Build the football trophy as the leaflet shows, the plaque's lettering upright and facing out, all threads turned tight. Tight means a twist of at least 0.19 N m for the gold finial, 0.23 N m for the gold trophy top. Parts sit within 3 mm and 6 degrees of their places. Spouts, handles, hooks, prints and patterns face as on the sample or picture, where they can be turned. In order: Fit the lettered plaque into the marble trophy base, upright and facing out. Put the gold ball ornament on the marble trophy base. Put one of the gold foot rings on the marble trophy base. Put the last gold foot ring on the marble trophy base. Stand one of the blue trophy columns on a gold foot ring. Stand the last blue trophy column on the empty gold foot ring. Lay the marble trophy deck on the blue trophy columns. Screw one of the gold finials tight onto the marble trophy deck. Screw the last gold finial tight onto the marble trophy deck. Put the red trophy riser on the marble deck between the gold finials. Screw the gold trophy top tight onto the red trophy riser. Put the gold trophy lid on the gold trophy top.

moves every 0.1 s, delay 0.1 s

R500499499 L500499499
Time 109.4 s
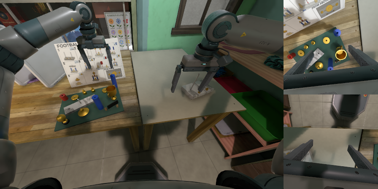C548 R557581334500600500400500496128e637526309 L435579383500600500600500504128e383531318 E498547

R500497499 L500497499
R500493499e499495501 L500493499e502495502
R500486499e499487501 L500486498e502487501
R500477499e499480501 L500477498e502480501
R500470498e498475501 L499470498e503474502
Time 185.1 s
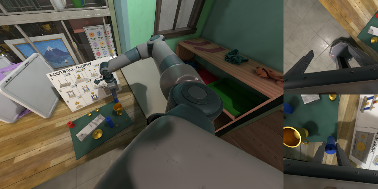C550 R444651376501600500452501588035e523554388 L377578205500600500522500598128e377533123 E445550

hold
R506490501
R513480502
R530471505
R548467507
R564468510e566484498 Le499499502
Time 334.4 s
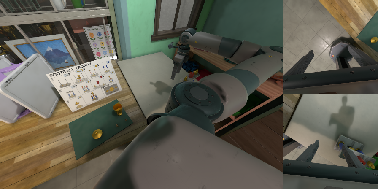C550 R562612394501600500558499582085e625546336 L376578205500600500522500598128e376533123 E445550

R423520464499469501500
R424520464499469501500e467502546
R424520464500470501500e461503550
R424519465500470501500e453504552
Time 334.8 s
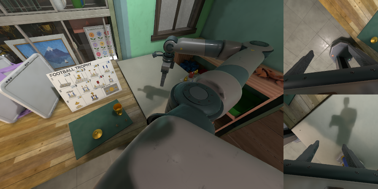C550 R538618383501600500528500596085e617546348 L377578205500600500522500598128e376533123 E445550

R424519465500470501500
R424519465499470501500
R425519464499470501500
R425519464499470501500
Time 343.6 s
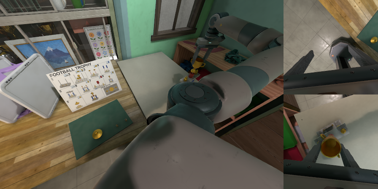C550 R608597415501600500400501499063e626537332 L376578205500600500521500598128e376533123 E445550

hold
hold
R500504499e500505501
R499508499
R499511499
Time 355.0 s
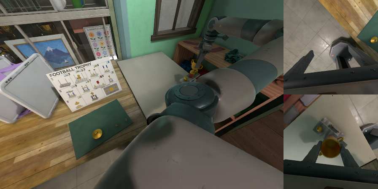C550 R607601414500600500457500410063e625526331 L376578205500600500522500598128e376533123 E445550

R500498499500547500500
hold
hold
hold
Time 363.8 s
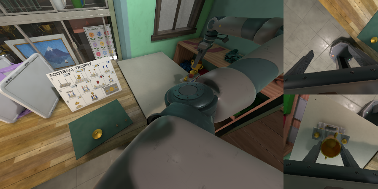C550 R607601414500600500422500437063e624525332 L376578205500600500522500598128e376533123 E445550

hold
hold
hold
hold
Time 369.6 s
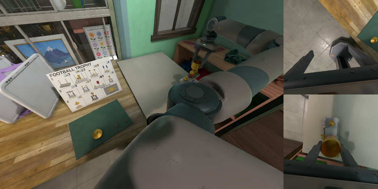C550 R607601414500600500456500590063e626537332 L376578205500600500522500598128e376533123 E445550

R500499499500575500500
R500499499500576500500e499496501
R500499499500576500500
R500499499500576500500e500498499
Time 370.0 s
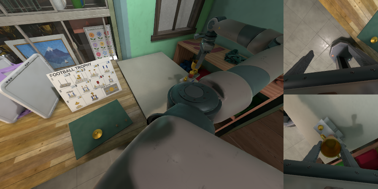C550 R607601414500600500534500594063e626536332 L376578205500600500522500598128e376533123 E445550

R500499499500576500500
R500499499500576500500
R500499499500576500500e499494501
R500499499500576500500
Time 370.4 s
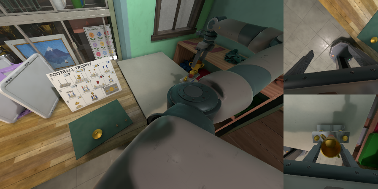C550 R607601414500600500592500540063e626535332 L376578205500600500522500598128e376533123 E445550

R500499499500576500500e499495501
R500499499500577500500
R500500499500577500500e499495501
R500502499500577500500
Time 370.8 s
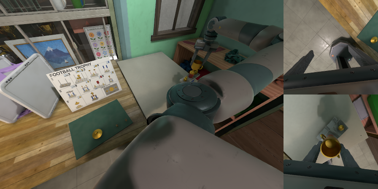C550 R607601414500600500592500461063e626533332 L376578205500600500522500598128e376533123 E445550

R501505499500576500500e499496501
R501507499500575500500e499495500
R501508499500572500500e499496501
R501508499500565500500e499496501
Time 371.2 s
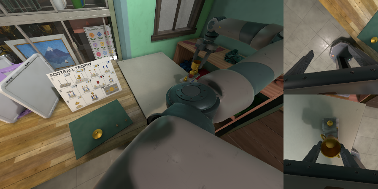C550 R607601415500600500536500407063e626531332 L376578205500600500522500598128e376533124 E445550

R501508499500547500500
hold
hold
R501508499500505500500
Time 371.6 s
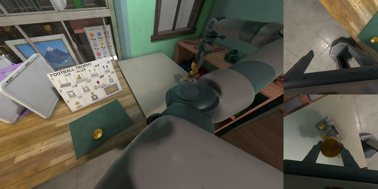C550 R608601415500600500489500401063e625529332 L376578205500600500522500598128e376533124 E445550

hold
hold
R501508499500505500500
R501508499500507500500
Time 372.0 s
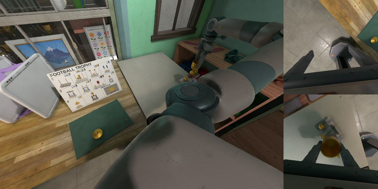C550 R608601415500600500487500401063e625529332 L376578205500600500521500598128e376533124 E445550

hold
R501508499500505500500
hold
hold
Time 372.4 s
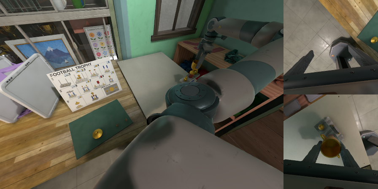C550 R608601415500600500483500402063e625529332 L376578205500600500522500598128e376533124 E445550

hold
R501503499
R501500499500501500513
R500499500
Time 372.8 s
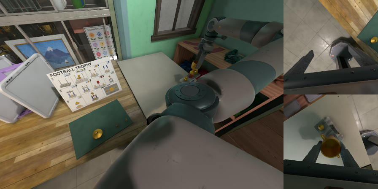C550 R607601415500600500481500402063e625529332 L376578205500600500522500598128e376533124 E445550

hold
hold
R501495497
R501486497
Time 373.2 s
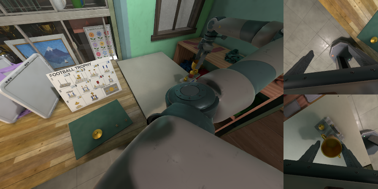C550 R607601415500600500481500402076e625528331 L376578205500600500522500598128e376533123 E445550

R500474498
R496456497500498500500e498488499
R488444495500496500500e497485499
R468450488500490500500e497487500
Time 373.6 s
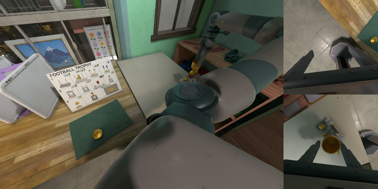C550 R607593414500600500481500402076e625526331 L376578205500600500521500598128e376533123 E445550

R449466481500484500500e498490499
R433490475500479500500e499497500
R427508472500477500500e498503505
R424521471499476501500e497507509
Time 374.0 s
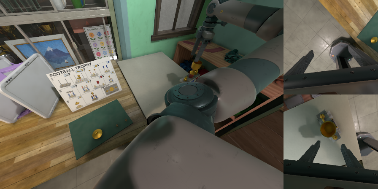C550 R592583409501600501497501400076e624523331 L376578205500600500522500598128e376533123 E445550

R423526471499476501500e494511516
R423528470499475501500
R423529469499475501500
R423529468500475501500
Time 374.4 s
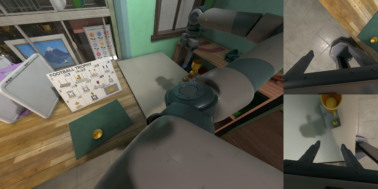C550 R569591401501600500523500403076e623525334 L376578205500600500522500598128e376533123 E445550

R424529467500476501500e481513533
R424529466500476501500e477517538
R425529466499476501500e473519542
R426529465499475501500e467522546
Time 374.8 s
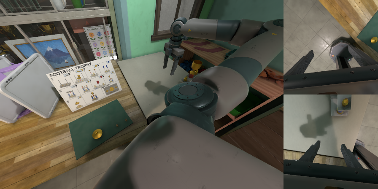C550 R545600391501600501547500412076e618528344 L377578205500600500522500598128e376533123 E445550

R427529465499475501460
R427529463499475501460
R427529462500476501468
R428529461500475501500
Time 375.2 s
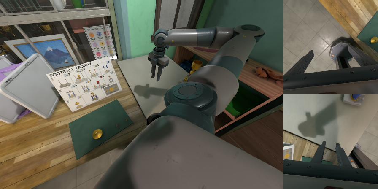C550 R525608382501600500566500425037e606535358 L377578205500600500522500598128e376533123 E445550

R429529459500476501500
R430528458500475501500
R430528457500476501500
R431528456500475501500
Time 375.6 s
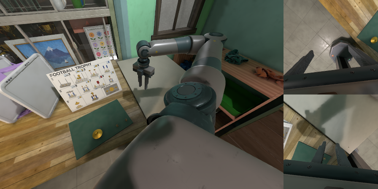C550 R501619368500600500585500448035e588546373 L377578205500600500522500598128e377533123 E445550

R432529454500476501500e414546531
R433528452500475500500e409545525
R434528451500475500500
R436528449500475500500
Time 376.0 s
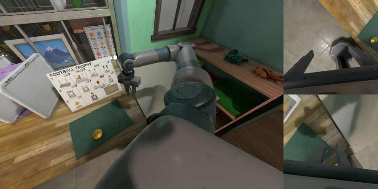C550 R480628354500600500596500472035e563560384 L377578205500600500522500598128e377533123 E445550

R438528447500476501500
R439528445499476501500
R440528445500476501500e411536489
R440528444500476501500
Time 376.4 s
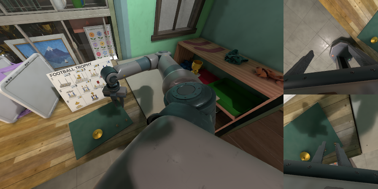C550 R461637338501600500600499497035e534574386 L377578205500600500522500598128e377533123 E445550

R440528444500476501500
R441528444500476501500
R442528444500476501500
R444528447500477501500e428522465
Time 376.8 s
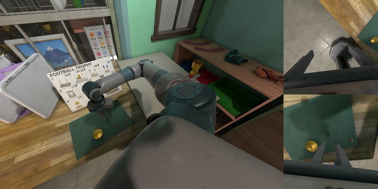C550 R442646321501600500597499523035e508584379 L377578205500600500522500598128e377533123 E445550

R448528451500479501500e435518464
R458527460500483501500
R470524471500487501500
R483516483
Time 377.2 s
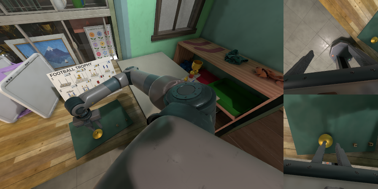C550 R427654307501600500590499544035e487590369 L377578205500600500522500598128e378533123 E445550

hold
hold
hold
R501500500
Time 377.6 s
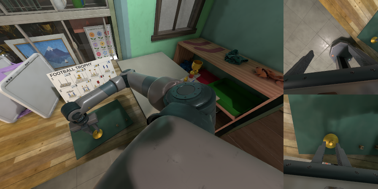C550 R424658304500600500588500548035e482593365 L377578205500600500522500598128e377533123 E445550

hold
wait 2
R502499501
R502499502
hold
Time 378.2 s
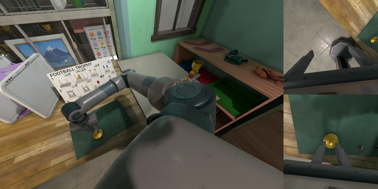C550 R423658304500600500588500548035e482593365 L377578205500600500521500598128e378533123 E445550

hold
hold
R502508500
R502515500
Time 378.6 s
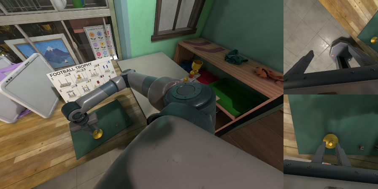C550 R424658304500600500588500548035e482593365 L377578205500600500522500598128e377533123 E445550

R502520500
R501518500
R502513500
hold
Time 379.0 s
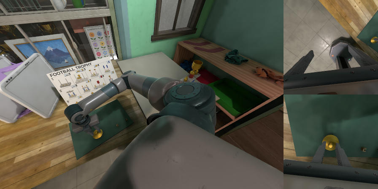C550 R424663304500600500588500548035e483595364 L377578205500600500522500598128e377533123 E445550

hold
R501500500500500500465
hold
hold
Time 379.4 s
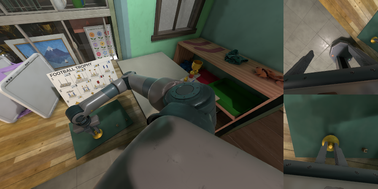C550 R424665304500600500588500548017e484596364 L377578205500600500522500598128e377533123 E445550

hold
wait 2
R506489504
R512478509
R524468522
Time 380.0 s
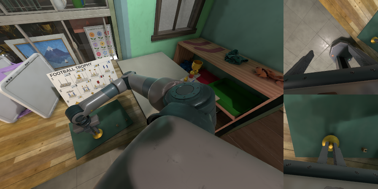C550 R424664304500600500588500548016e484596364 L377578205500600500522500598128e378533123 E445550

R538463533
R550462544e553470538
R558464550e564467539
R561466553
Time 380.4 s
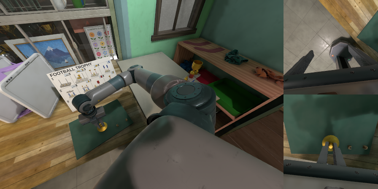C550 R433654312500600500588500548016e493590372 L377578205500600500522500598128e378533123 E445550

R563467554
R564467554
R565467553
R566467552
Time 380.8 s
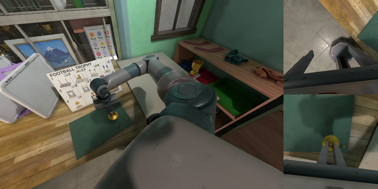C550 R451644329500600500588500548016e517579383 L377578205500600500521500598128e377533123 E445550

R566467551
R566467551
R566467550
R567467549
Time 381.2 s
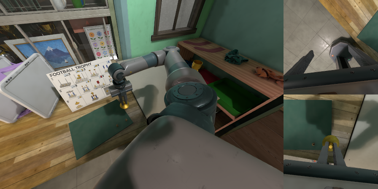C550 R473633347500600500588500548016e545567386 L377578205500600500522500598128e377533123 E445550

R568467548
R568467547
R569467546
R570467545500500500500
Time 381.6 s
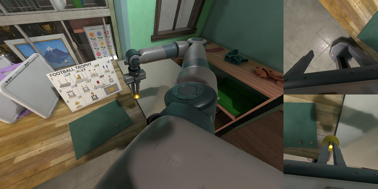C550 R493623362500600500588500548016e573554381 L377578205500600500522500598128e377533123 E445550

R571466544e570466456
R571466542
R572466540
R573467539
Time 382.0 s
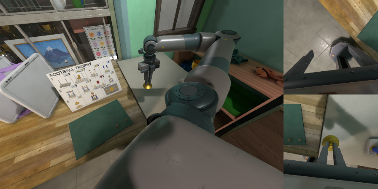C550 R514613376500600500588501548016e596542368 L377578205500600500521500598128e377533123 E445550

R574467537e544481454
R575467535e538484456
R576467533e534488458
R577467531e530490460
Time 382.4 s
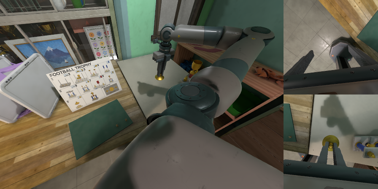C550 R536603388500600499588501548016e612536353 L377578205500600500522500598128e376533123 E445550

R578467529e526492463
R578467527
R579467525
R579467525
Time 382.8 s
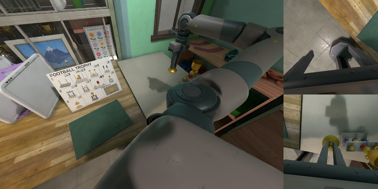C550 R560593398499600499588501548016e620533341 L377578205500600500522500598128e376533123 E445550

R579467525e510492480
R579468524e506483483
R579469524e502480489
R578477524
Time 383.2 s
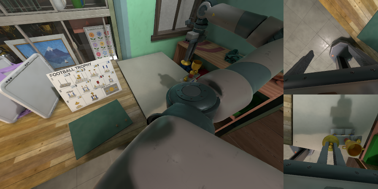C550 R581585405499600499588501548016e624530334 L376578205500600500522500598128e376533123 E445550

R573488523
R556504517
R537516511
R518517505
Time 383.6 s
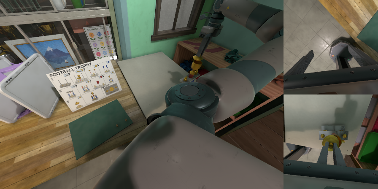C550 R604580413499600499588501548016e624526332 L376578205500600500522500598128e376533123 E445550

hold
hold
hold
R501499498
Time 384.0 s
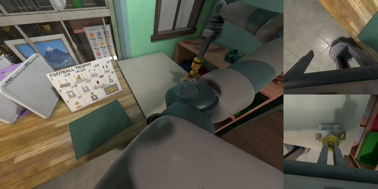C550 R607584415500600500588500548016e624527332 L376578205500600500521500598128e376533123 E445550

hold
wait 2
R500499498
R499499497
hold
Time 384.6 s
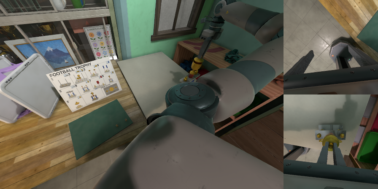C550 R607584415500600500588500548016e624527332 L376578205500600500521500598128e376533123 E445550

hold
hold
hold
R501503499
R501508499
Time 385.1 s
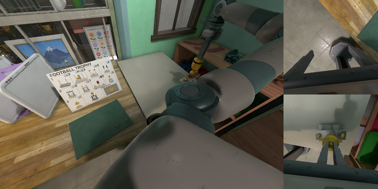C550 R607584414500600500588500548016e625527332 L376578205500600500522500598128e376533123 E445550

R501511498
R500511498
hold
hold
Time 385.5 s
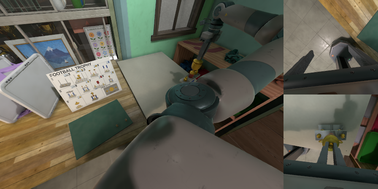C550 R607587414500600500588500548016e625528332 L376578205500600500522500598128e376533123 E445550

hold
hold
R501499499500500500511
hold
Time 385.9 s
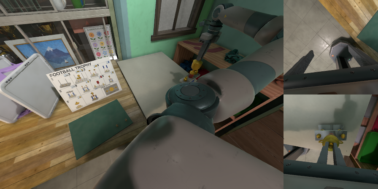C550 R607588414500600500588500548016e625528332 L376578205500600500521500598128e376533123 E445550

hold
hold
R500497498
R500488498
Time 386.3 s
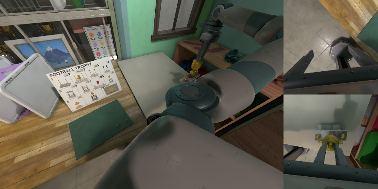C550 R607589414500600499588500548027e625528332 L376578205500600500522500598128e376533123 E445550

R498478495501500500540e500496499
R492471482501500500540e505493487
R484469466500500500540e509491477
R477471450500500500533e513490467
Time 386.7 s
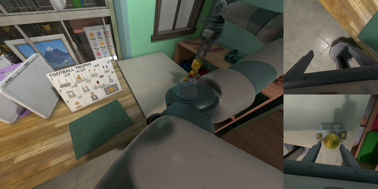C550 R607584413500600500588500548067e625527331 L376578205500600500521500598128e376533123 E445550

R472474441
R470477438
R471480440
R475483448
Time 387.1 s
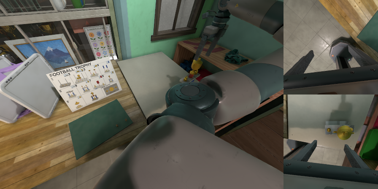C550 R598575396501600501588499548100e629523320 L376578205500600500521500598128e376533123 E445550

R480487459e507496475
R487492474
R493496485
hold
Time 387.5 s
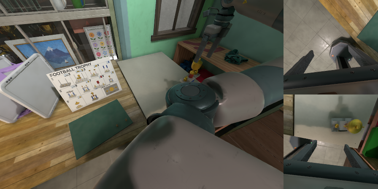C550 R592571384501600501588499548100e632521311 L376578205500600500522500598128e376533124 E445550

hold
hold
hold
hold
